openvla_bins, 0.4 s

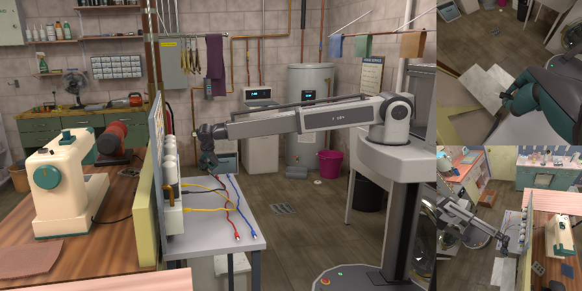R -77 113 1558, -53 74 42, 79 24 56, 0, tips 15 39 121, 16 63 122, 7 32 74, -8 28 66, -17 31 58. Base. Camera 591, -4 -95 -30

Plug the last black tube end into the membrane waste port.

128 127 128 128 128 128 1 128 128 128 128 128 128 128 128 128 128 128 128 128 128 128 128 128 128
